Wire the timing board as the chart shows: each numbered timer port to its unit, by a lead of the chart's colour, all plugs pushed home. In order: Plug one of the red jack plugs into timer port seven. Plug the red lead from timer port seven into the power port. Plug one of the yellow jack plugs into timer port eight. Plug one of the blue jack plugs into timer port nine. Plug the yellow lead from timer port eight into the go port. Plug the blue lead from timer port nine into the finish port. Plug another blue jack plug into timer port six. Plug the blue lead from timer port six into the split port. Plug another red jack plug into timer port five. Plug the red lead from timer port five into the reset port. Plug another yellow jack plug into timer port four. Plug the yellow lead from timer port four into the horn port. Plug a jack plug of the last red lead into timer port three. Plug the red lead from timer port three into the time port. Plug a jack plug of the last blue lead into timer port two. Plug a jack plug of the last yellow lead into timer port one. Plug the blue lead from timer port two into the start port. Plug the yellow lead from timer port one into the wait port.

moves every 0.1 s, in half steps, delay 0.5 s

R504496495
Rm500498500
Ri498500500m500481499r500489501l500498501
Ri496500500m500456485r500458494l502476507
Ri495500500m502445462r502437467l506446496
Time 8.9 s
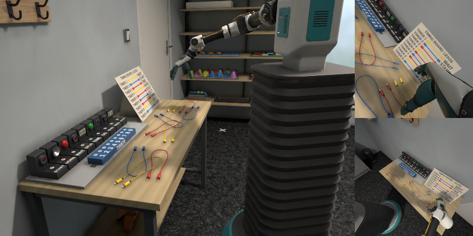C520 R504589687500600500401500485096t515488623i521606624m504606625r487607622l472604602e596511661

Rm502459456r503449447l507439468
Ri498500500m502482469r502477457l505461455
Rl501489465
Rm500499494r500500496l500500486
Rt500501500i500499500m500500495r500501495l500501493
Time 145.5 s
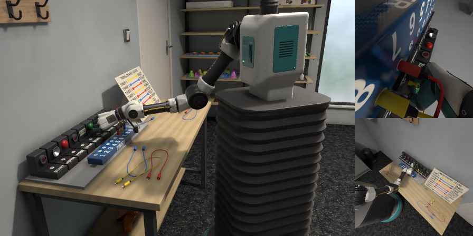C520 R394627576423542548448503414001t518535606i519557608m507545562r490543555l478543550e520587568

Rt502516491i500482487
Rt503518490i503482487
hold
R504500499t504520488i504481486
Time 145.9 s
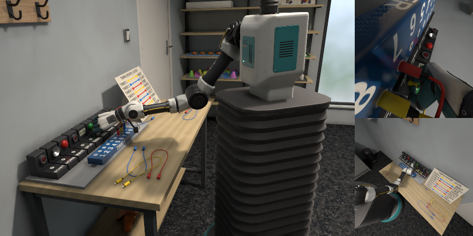C520 R394627576423542548448503414001t518535606i522557608m507545563r490543556l478542551e520587568

R506506498i505480485
R510512500
R511518501
R510520503
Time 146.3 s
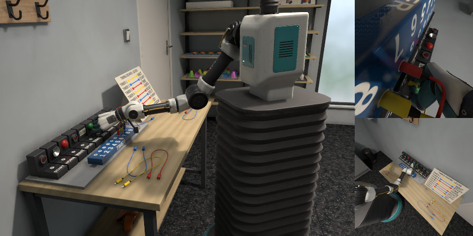C520 R394628576423542548448503414000t517535606i519557608m507545563r490543556l478542551e520587568

R512526503
R512528503
hold
hold
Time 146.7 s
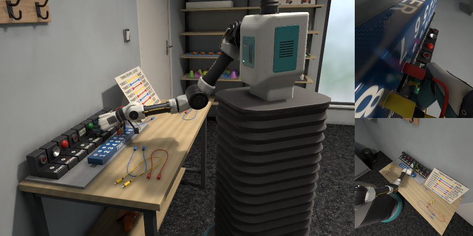C520 R395629576423541548448502414000t517536606i518557608m507545563r490543556l478542551e521587568

hold
R508514501500500497500
R507508500500500500500
R504502499
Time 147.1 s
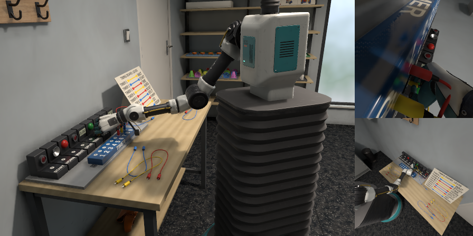C520 R395630577422541548448502414000t517536605i518557608m507545563r490543556l478542551e520587568

R502498499t503515491i504484489
Rt500506497i501494497
Rt500499500i500501500
Rt500497500i500503500
Rt500495500i499505500
R502496499t500492500i499508499m500499505r500498503l500499501
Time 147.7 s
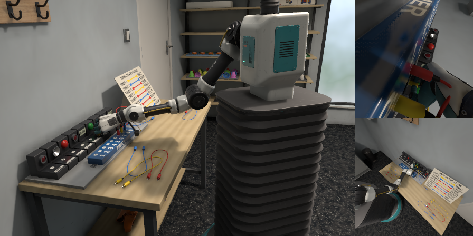C520 R395630577422541548448501414000t517536606i518557608m507545563r490543556l478542551e520587568

Rt500495501m500499506r501497504l501498505
Rt500498501i499503500m500500506r500500505l500499504
R503494498m500500506r500499503l500499503
R508488497i500499500m500500505r500500502l500500502
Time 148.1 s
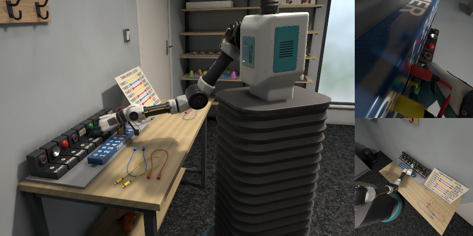C520 R395631577422541548448502414003t517534606i518559608m507545563r490543556l478542551e520587568

R511478494m500499504r500500502
R517466489r500500502l501500502
R520454487r500500502
R520456487r500500502l500500502
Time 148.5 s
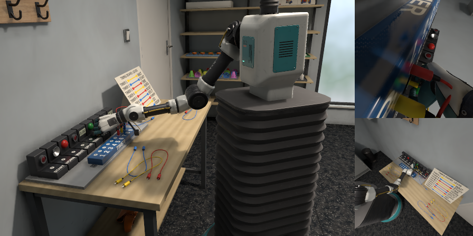C520 R395631577422541548448502414013t517528606i517567608m507544569r490541561l478540555e520587568

R515462491r500500502
R509478495
Rr500499501
R502496499l501499501
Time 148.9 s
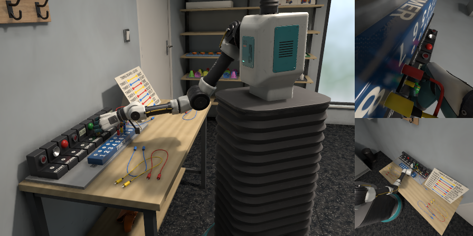C520 R397626575422541548448502414011t517528607i517566608m507543574r490541563l478540557e525590569

Rr500500501
R503494498
R505486496
R509476495
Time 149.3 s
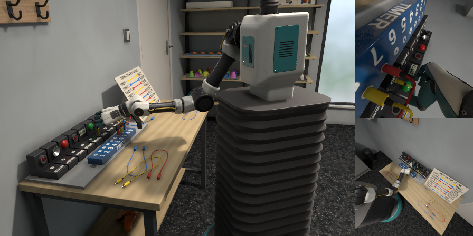C520 R399620574422541548448502414011t517528607i517566608m507543574r490540566l478540559e527591570

R523466487
R539460475
R554464466
R559470465
R550480469
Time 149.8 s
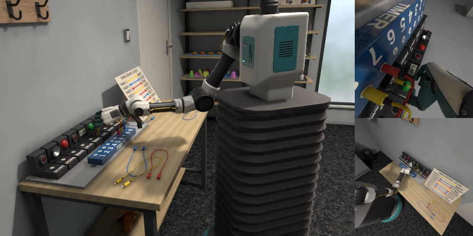C520 R400619573422541548448502414011t517528607i517566608m507543574r490540566l479539560e528591571

R531486478
R515492491
hold
hold
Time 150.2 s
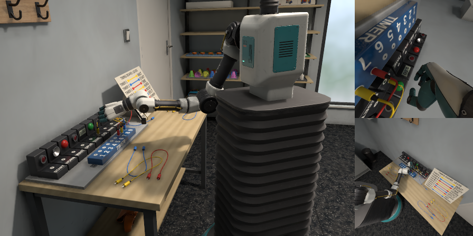C520 R407612569422541548448502414011t517528607i517566608m507543574r490540566l479539560e535594571

hold
hold
hold
Rt501497504i499504506
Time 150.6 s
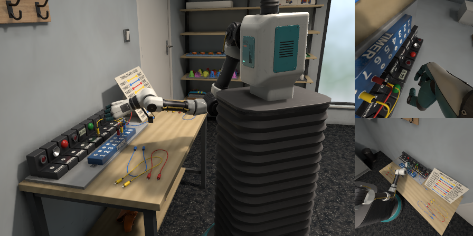C520 R414610565422541548448502414011t517528607i517566608m507543574r490540566l479539560e541597569

Rt501487514i498516515
Rt502476517i498530516
Rt499469512i499533508
Rt499473504
Rt497484499
Rt498493498
Ri500501500
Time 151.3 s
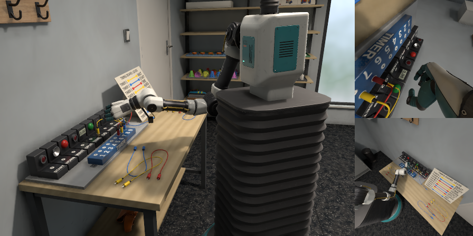C520 R414610565422541548448502414025t518520616i515577620m507543574r490540566l479539560e541597569

hold
hold
R506498505497504500500t499508502i500495502
R511498514494508499500t500518502i500488502
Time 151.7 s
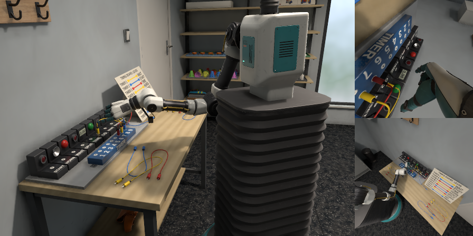C520 R414610565422541548448502414070t516489623i515605624m507543574r490540566l479539560e541597569

R519500531490514497500
R524502545486520495500t500511500i500488500
R529504558484524495500t500509500i500490500
R533506566481528495500t500512500i500489500
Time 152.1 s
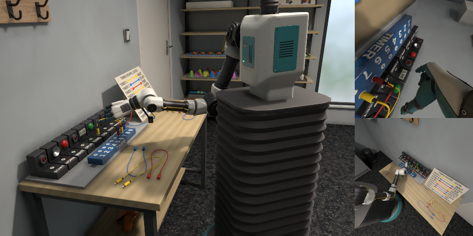C520 R414610565422541548448502415071t515488623i515606624m507543574r490540566l479539560e541597569

R534506567480530493500t500511500i500489500
R534504567480530493500t500509500i500490500
R535506569480532493500t500508500i500488500
R534506570480532493500t500508500i500489500
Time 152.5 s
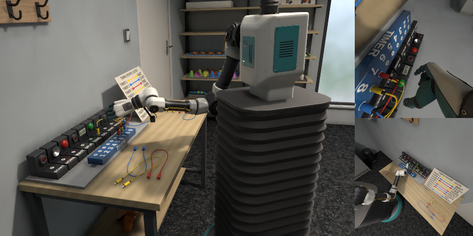C520 R418611573430548553438496421045t515506625i515590626m507543574r490540566l479539560e545597576

R532506568480530493500t501508498i501489498m500500499r500500499l500500499
R532506568480530493500t500503500i500496500m500501500r500500499
R534506570480532493500t500510497i501489497m500500499
R534506570480532493500t502520494i503480493m500500497r500500497l500501498
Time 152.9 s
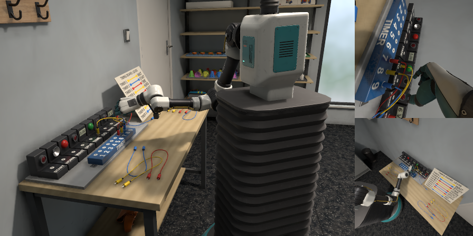C520 R426613588445560558422488438026t515519625i515577626m507543574r490540566l479539560e549594588

R535506569480530493500t500498500i500503500m500500501r500500501l500500501
R534506570480530493500l500500501
R534506570480530493500
R535506572478530491500
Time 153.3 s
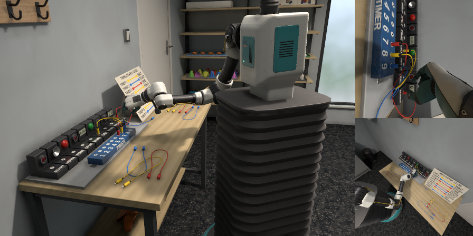C520 R433616602459570559411485456013t515527624i516566625m507543573r490540566l479539559e551590598

R534506570478530491500i499501501
R532506571480532493500
R533506573480532493500
R535506572480530493500
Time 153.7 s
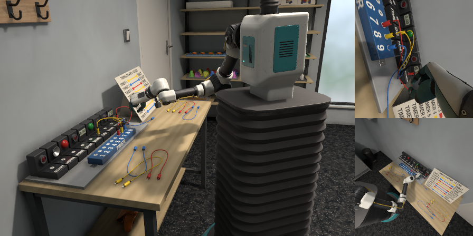C520 R441618617476581554403485480007t516531623i516563624m507543574r490540566l479539559e554580612

R532508568480528493500
R529512564482526493500
R523516550486522495500
R518518534489516496500
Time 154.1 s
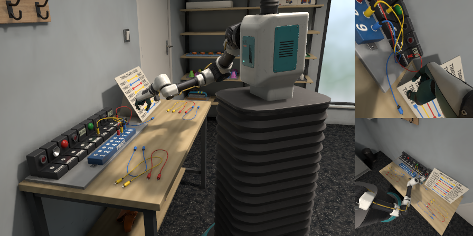C520 R449621634494591542401490508015t515526624i515568626m507544574r490540566l478539560e554561628

R513518517
R506514508499504498500
R503506500
hold
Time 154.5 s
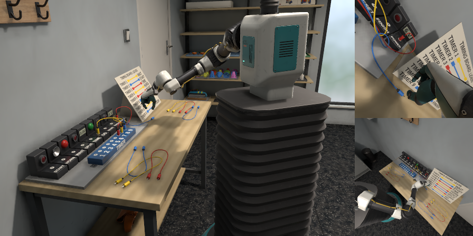C520 R456625649506596529404497529015t515526624i515568626m507544574r490540566l478539560e552548634

hold
R502506499
R502516499500498500500
R502530499
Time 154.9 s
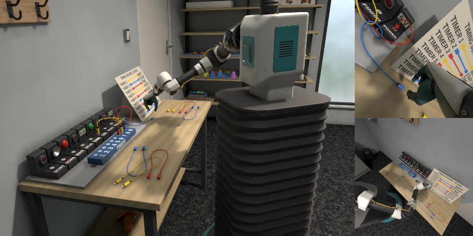C520 R458629652509597524406500534015t515526624i515568626m507544574r490540566l478539560e553552633

R502538499501498502500
R502538496501496502500
R502530496
R500518497
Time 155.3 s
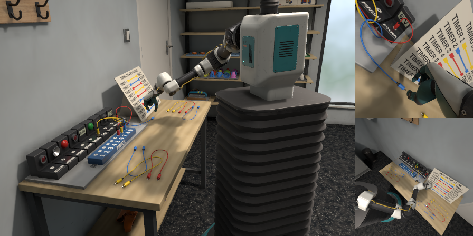C520 R458631652509597524406500534015t515526624i515568626m507544574r490540566l478539560e554556631

R502512499
hold
hold
hold
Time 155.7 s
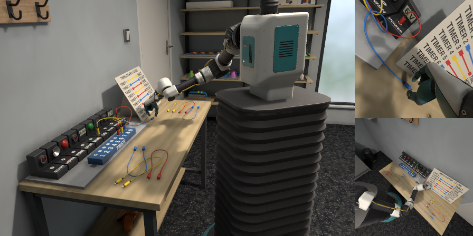C520 R458638652508597525405500533015t515526624i515568626m507544574r490540566l478539560e554564626

Rt500504501i501494500
hold
Rt500505500i501493499
Rt500506500i500493500
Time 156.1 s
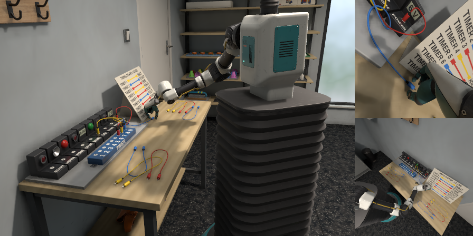C520 R458641652508597525405499532015t515526624i515568626m507544574r490540566l478539560e554568623

Rt500507499i500495500
Ri500495500
Rt500506500i501493500
Rt501502500i501496499
Rt501507498i501492497m500500498r500500498l500500498
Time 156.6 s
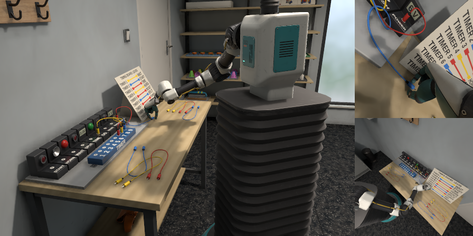C520 R458641652508597525405499532009t515529625i516561625m507544574r490540566l478539560e554568623

Rt501509496i502490495m500500497r500500497l501500497
Ri501493496m500500497
Rm500500497r500500497l501501497
Rm500500497r500500497
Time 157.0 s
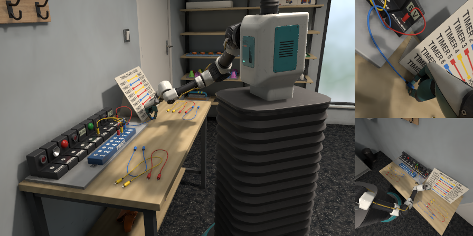C520 R458641652507597525405499532002t515533625i516558627m507544574r490540566l478539560e554568623

hold
Rt501508498m500500497r500500497l500500498
R503494498
R505486494m500500497r500500497l500500498
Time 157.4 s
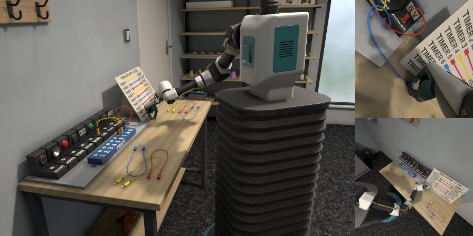C520 R458641652507597525405499532001t515534624i516557626m507544571r490540563l479539557e554568623

R507476490500504500500t501507499i501492498m500500497r500501498l500501498
R508470484500510500500t501504499i501495499l500501499
R511474481500518500500i501496499m499500500r499502500l500501500
R513486480499528498500m500500502r499501501l500500502
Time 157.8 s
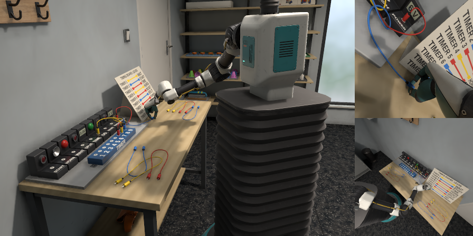C520 R458641652507597525405499532001t515534624i516557625m507544568r490540560l479540554e554568623

R510494480499536498500r500500502
R509496478500538500500
R511496479502538499500
R511496479502538499500
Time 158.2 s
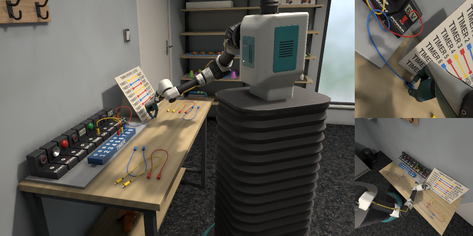C520 R460637650509597524407499537002t515533624i516557626m507544565r491541558l479541552e556564627

R511496479500538500500
R513498480500540500500t501505499i500494498m500500501
R513498480502538499500t501504499i500495498
R511498479502538499500t501505499
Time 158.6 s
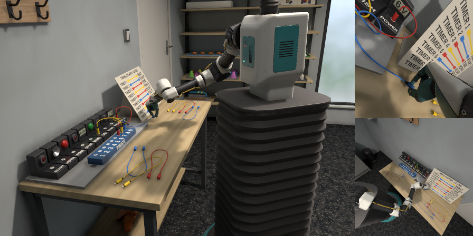C520 R462636646514597521418500557002t515533624i516557626m507544567r490541560l478541554e555568623

R511496481500538500500t501505499i501496499
R513496480499538498500t501506499i501495499
R513496480499538498500t501505499i501496499m500500499
R513498480500540500500t501504499
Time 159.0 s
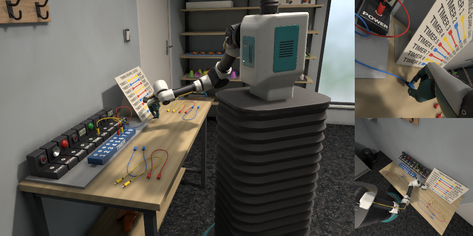C520 R465636642519597516437500578002t515533624i516557626m507544567r490541560l478541554e552576616

R513498480502538499500m499500500
R513498480502538499500
R513496480500538500500
R514498482500536500500
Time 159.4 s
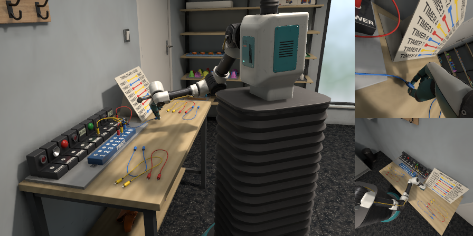C520 R467636638523597510462500592002t515533624i516557626m507544568r490541560l478541554e547581609

R512504483500528500500
R512516483499516498500
R511518484499506498500
R509516488502502499500
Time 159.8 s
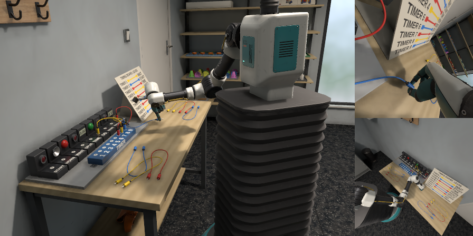C520 R470636634525597503490500600002t515533625i516557626m506544567r490541560l478541554e542584602

R505510491t500502499i500498499
Rt499500500i500500501
R502498499t500498500i500502500
Rt501496500i500504500
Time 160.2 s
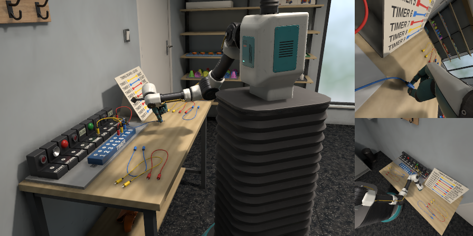C520 R473639630526597497511500599002t515533625i516557626m506544568r490541560l478541554e539586598

Rt500492500i499511499m500500502r500500502l500500501
Rt500493500i498513499l500500502
Ri499512499m500500502r500500503l500500503
Ri499504500m500500502l500500502
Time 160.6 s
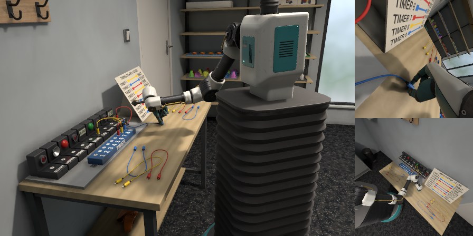C520 R473641628526597497512499599003t515532625i516557626m506544568r490541560l478541554e539587596

R502490499i500499501m500500502r500500502l500500502
R502480499i500497501m500500502r500500502
R500464497t500501500i500497500m500500502
R500450497t500502500m500500502r500500502l500499501
